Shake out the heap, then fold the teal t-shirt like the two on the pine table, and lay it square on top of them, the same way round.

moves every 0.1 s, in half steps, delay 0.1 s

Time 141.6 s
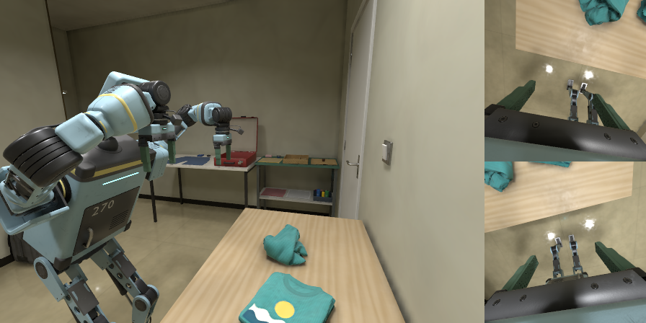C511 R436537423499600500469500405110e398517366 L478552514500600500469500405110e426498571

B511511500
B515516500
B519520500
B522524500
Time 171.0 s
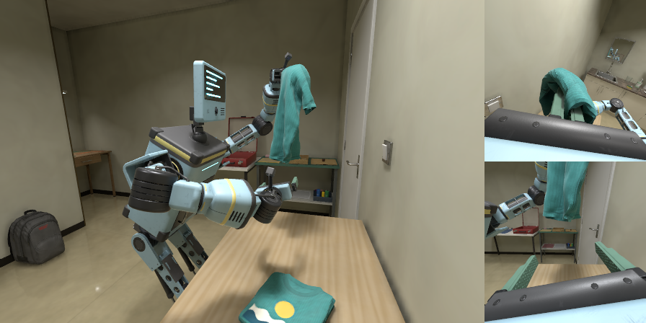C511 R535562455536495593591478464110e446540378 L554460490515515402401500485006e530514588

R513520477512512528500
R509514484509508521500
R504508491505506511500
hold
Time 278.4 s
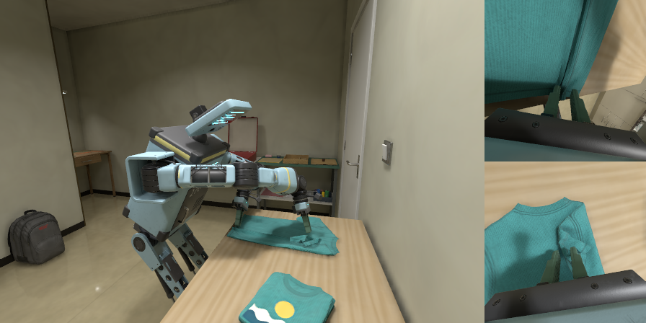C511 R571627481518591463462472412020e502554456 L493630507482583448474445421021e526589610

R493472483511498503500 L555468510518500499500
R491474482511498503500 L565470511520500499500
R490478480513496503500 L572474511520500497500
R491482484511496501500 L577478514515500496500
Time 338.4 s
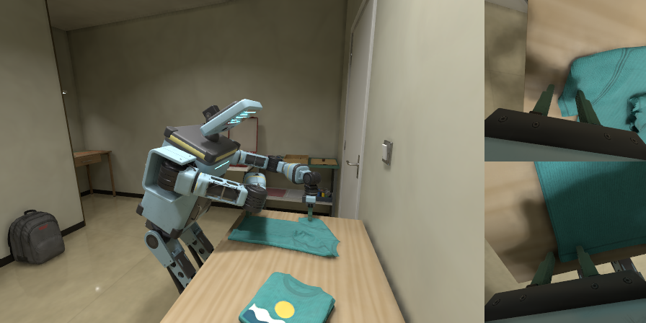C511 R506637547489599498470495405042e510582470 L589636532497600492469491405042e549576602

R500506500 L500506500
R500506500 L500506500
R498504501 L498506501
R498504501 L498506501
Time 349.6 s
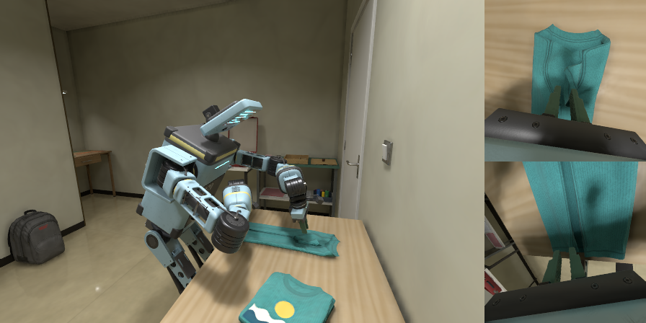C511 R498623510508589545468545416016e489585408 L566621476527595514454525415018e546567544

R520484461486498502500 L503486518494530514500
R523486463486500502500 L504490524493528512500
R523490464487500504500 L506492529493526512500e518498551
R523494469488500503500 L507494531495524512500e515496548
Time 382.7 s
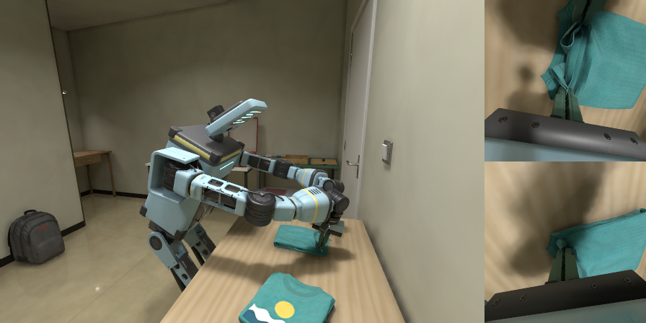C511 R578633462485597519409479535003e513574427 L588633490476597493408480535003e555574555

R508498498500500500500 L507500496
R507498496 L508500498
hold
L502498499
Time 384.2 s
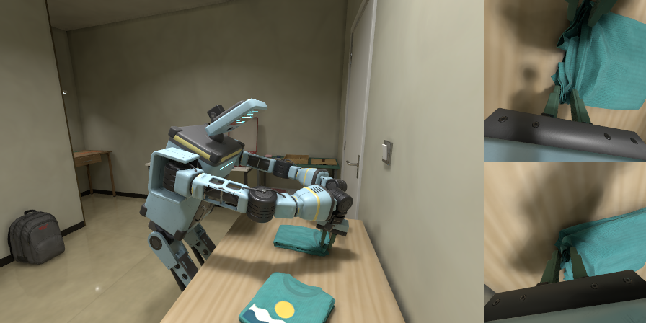C511 R583632460489598518408483535020e514572430 L593632488480598492408485535020e555572552

R515488494494500493500 L516488498500500492500
R509486495494500493500 L510486499500500492500
R501480496 L505482503502500493500e507484511
R494476493496498499500 L499478504503500497500
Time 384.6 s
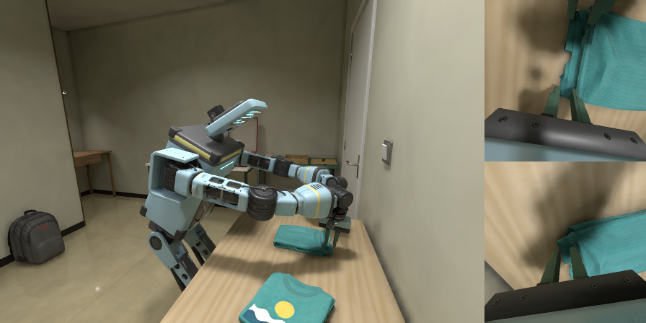C511 R586630459495599515407490535020e515570430 L597629487487599491407491535020e555570552

R488472493496498501500 L496472507504500499500
R486472494 L494472510
R486476495499500502500 L496476509502498499500
R489484497 L495484505
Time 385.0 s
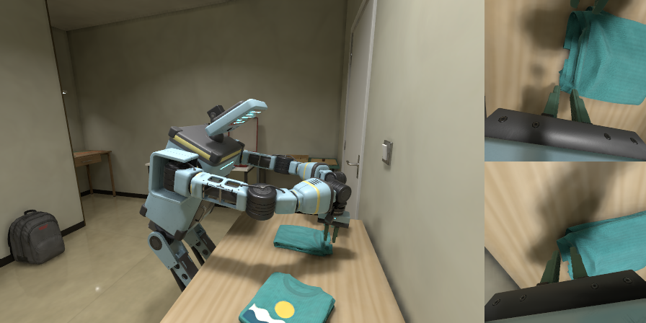C511 R584624457495599512407491535020e514568425 L596624489489599494407492535020e557567555

L497492503
R498498501
hold
hold
R500502500500498500534 L500502500501500502528
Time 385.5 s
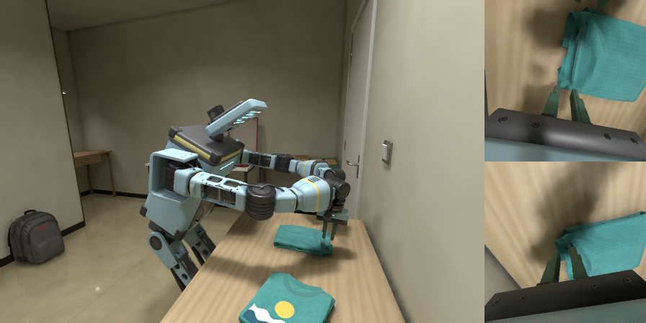C511 R583622457494599512407491535020e513567424 L596621490489599494406492534020e557566557

R502504501501498502500 L500504500501500504500
R504508501503500503500 L500508500500500506500
R505510503504500505500 L500512500500500506500
R505514503506500507500 L498514501500500508500
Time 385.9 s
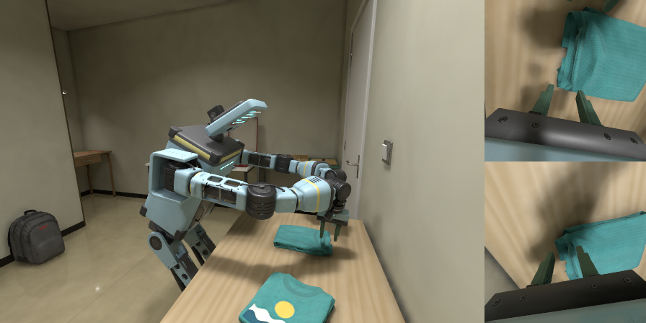C511 R583622457493599513407489534049e514567426 L596622490487599494407489534048e557566555

R505514503506498507500 L498514501500500508500
R504516501504500505500 L498516501500498508500
R505518503503500503500 L499518498500498508500
R502520501503500503500 L500520500500500506500
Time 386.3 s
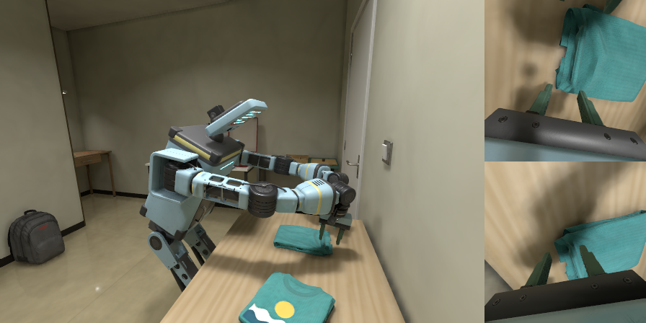C511 R584625458488598516407483533054e516568431 L595626490481598494407484533048e555568552

R502522501503500503500 L500522500499500504500
R502524501503500503500 L500524500499500504500
R502526501503500503500 L500524500
R502520499 L499520498501500502500
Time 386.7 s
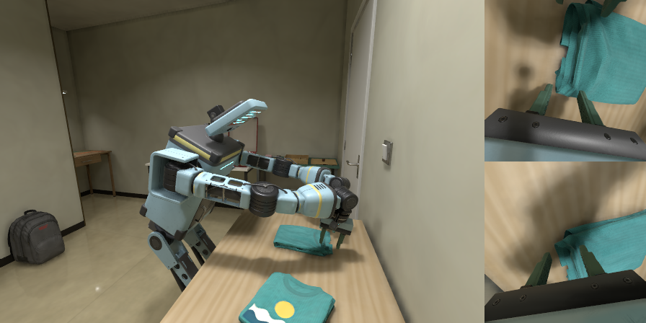C511 R585630458486597518408480533054e517569435 L595630490476597494408479533048e554570547

R500512500501500502500 L500512500
R500506500
L500502500
hold
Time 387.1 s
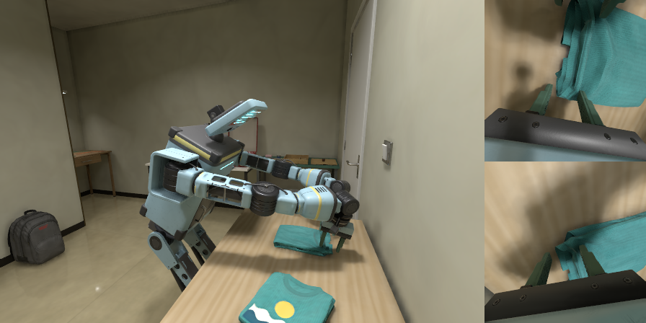C511 R585634458484597520408478532054e517570439 L595633490475597494408479533048e552571545

hold
hold
hold
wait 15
R498502501 L500502500
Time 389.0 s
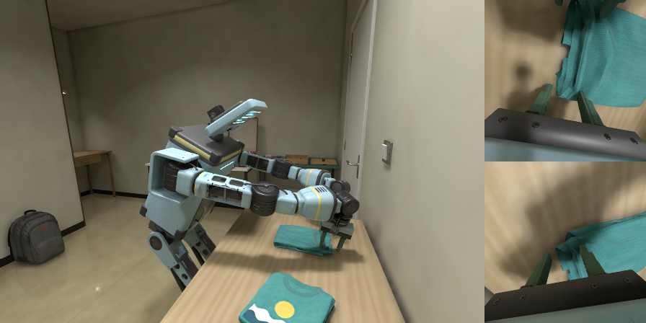C511 R585634458484597519408478532054e517570439 L595633490475597494408479533048e552571545

R498504501 L498506501
R500506500 L498508501
R500506500 L498506501
L498506499
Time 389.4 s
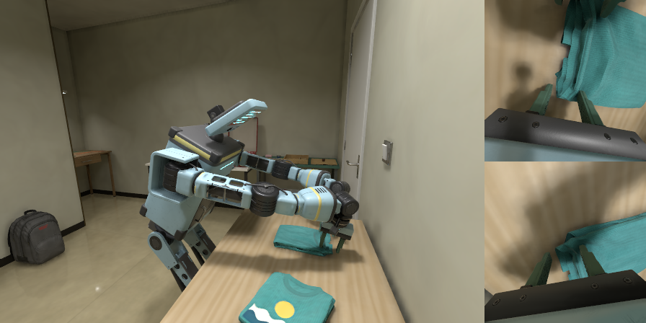C511 R585634458484597519408478532054e517571439 L595634490475597494408479533048e552571545

R500502500 L498508499
R501502502 L498508499
R499504502 L500506500
R499504502 L500506500
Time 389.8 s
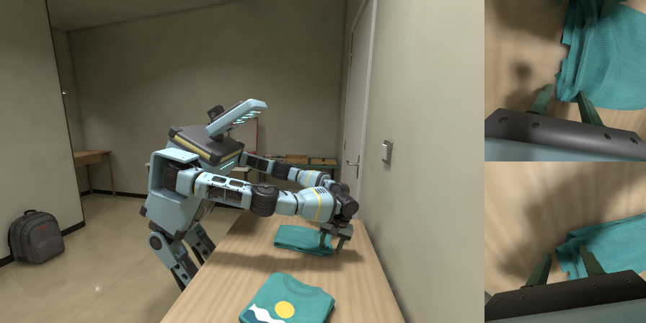C511 R585635459484597519408478532054e517571439 L594636489475597494408479533048e552572545

R500506500 L498506501
R500504500 L498506499
R500504500 L498508499
hold
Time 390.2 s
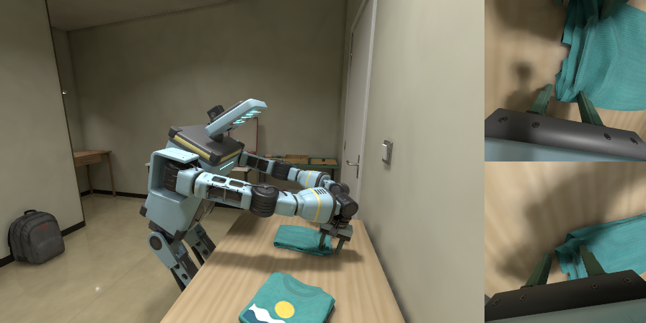C511 R584636459484597519408478532054e517571439 L594636490476597494408479533048e552573545

R500504500 L498506499499500502500
R501504502
R500504500
L498506499501500502500
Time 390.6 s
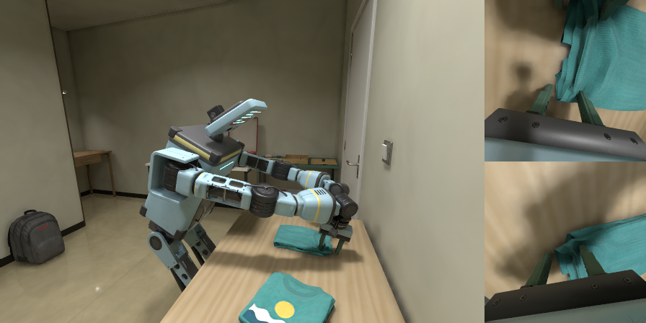C511 R584637459484597519408478532054e517572439 L594636490476597494408479533048e552573545

hold
hold
hold
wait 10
R498502501500500500486 L496506499499500502488
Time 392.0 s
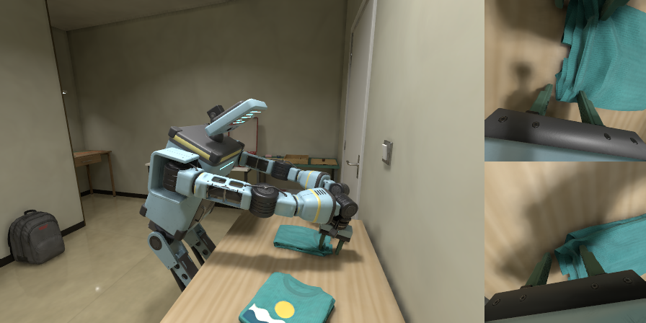C511 R584637459484597519408478532054e517572439 L594636490476597494408479533048e552572545

R493504504 L490506503
R490506503 L488506503
R492504502 L490504503501500502497
L494504502501500502490
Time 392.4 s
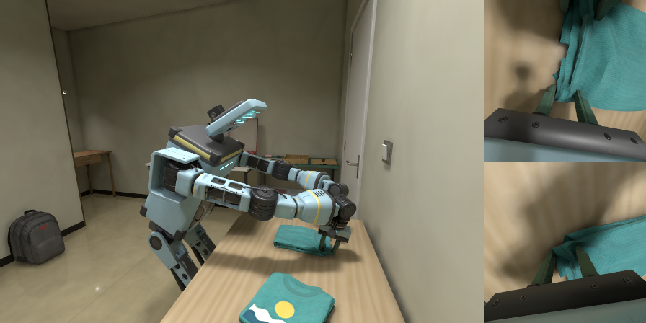C511 R583638459484597519408478532040e516573436 L593637490475597493408479533034e553573548

R500500500
L500502500500500500509
hold
hold
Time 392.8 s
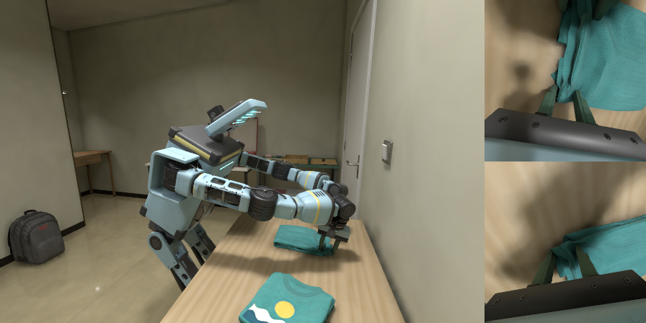C511 R582637460484597519408479532040e516573435 L593637490475597494408478533035e553574548

hold
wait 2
R500500500500500500490 L500504500500500500490
R494504502500500500490 L496504501
R488506503500500500490 L493506504
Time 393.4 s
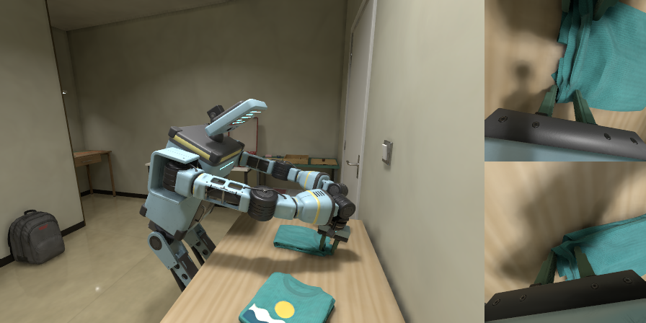C511 R582637460484597519408479532030e516573435 L592637490475597494408478533026e553574548

R491506505 L493504504500500500497
R497506503
hold
hold
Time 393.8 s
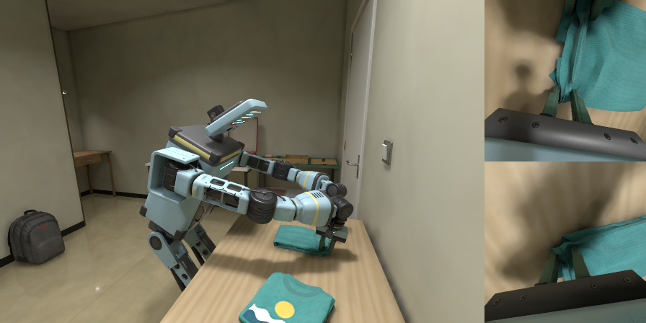C511 R581638460484597519408479532024e515574433 L591637490475597494408478533022e554575551

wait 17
R498504501501500502490 L498504501500500500490
R490504503501500502490 L492504502500500500490
R485504506500500500490 L491504505500500500493
R490502503500500500493 L493506504500500500493
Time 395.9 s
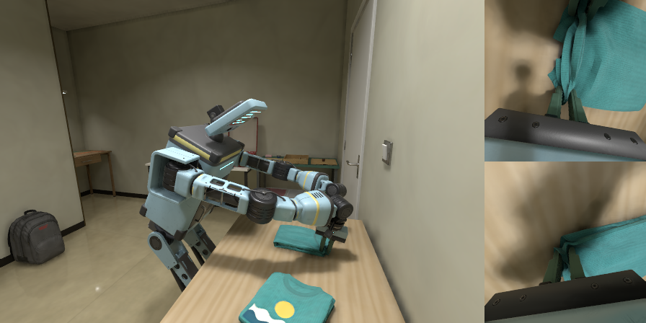C511 R580638461484597519408478532015e515575432 L591637491475597494408478533013e554575552

R496502501500500500493 L496506501
hold
R500504500500500500495
hold
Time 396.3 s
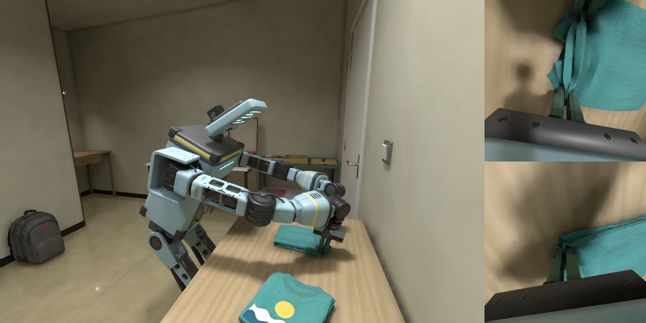C511 R579638461484597519408479532006e514575430 L590637491475597494408478533007e554575553

hold
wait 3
R502498499 L498500501
R500492500 L498496501
R500486500 L498490501
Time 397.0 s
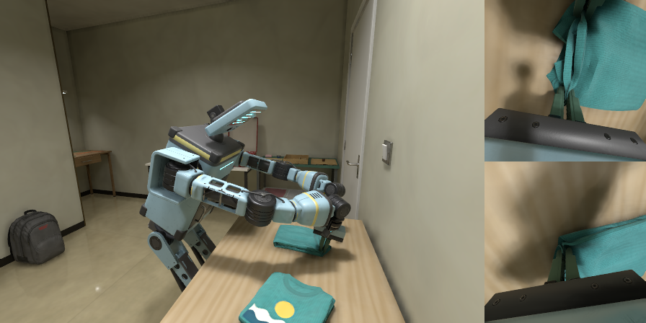C511 R579638461484597519408479532004e514575430 L589636491475597494408478533007e554575554

R498480501 L498484501
R498478501502502501500 L498480501
R498478501 L498480501
R498482501 L500484500
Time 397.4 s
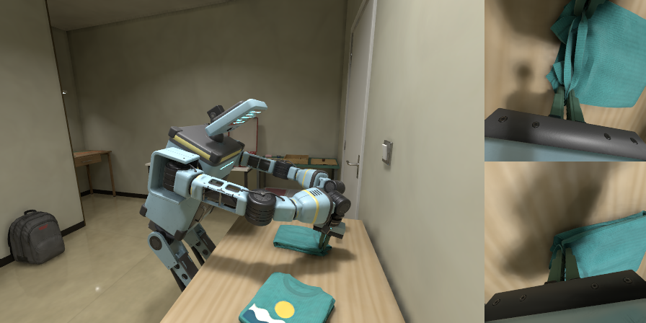C511 R578634461484597520408478533004e513574428 L589633491475597494408478533007e555574555

R500486500 L500488500
R500492500
R500498500
L500500500
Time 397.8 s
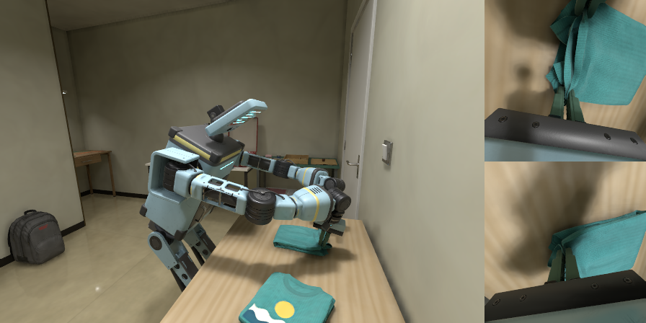C511 R578631461484597520408478533004e513572427 L589631491475597494408478533007e556573556

hold
hold
R500500500
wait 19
R498504499498500501500 L500504500
R494508500499500502500 L500508500
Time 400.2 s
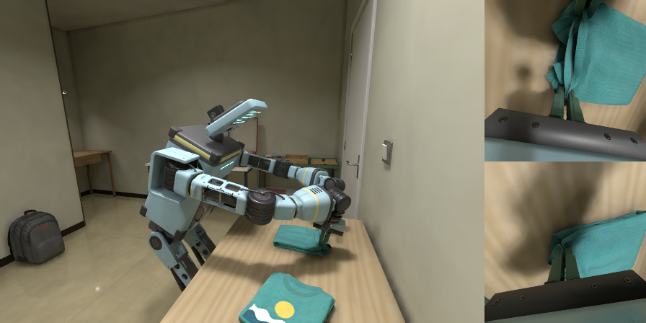C511 R578631461484597520408478533004e513572427 L589631491475597494408478533007e556573556

R489512499 L500512500498500499500
R489514499499500502500 L500514500
R491512498499500502500 L500512500
R492510500499500504500 L502510499
